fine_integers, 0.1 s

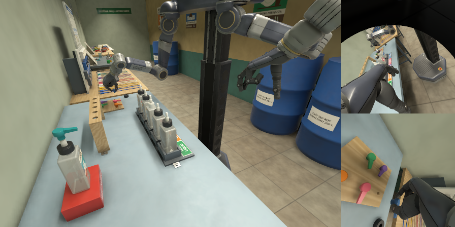R 442 -401 883, -33 -38 -86, 83 -55 -8, 8, tips 16 30 124, 15 62 126, 7 44 68, -10 42 60, -21 40 54. L 242 450 1036, -1 0 -100, 0 100 0, 94, tips 15 8 124, 24 -101 125, 6 -101 125, -10 -40 66, -21 -39 60. Base. Camera 759 663 1222, -53 -71 -46, -79 62 -5
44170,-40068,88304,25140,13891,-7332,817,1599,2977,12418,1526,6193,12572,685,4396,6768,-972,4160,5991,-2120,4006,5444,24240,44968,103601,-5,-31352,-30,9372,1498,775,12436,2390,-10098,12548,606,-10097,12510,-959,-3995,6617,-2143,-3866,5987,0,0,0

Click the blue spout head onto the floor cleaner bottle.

45692,-38064,86858,23214,14592,-7516,0,1610,3417,12309,1568,5779,12470,681,4402,6787,-986,4154,5911,-2159,3998,5452,24207,44972,103621,-5,-31357,-40,9383,1500,786,12460,2379,-10062,12551,602,-10116,12509,-963,-3990,6610,-2124,-3861,5989,1,2,0
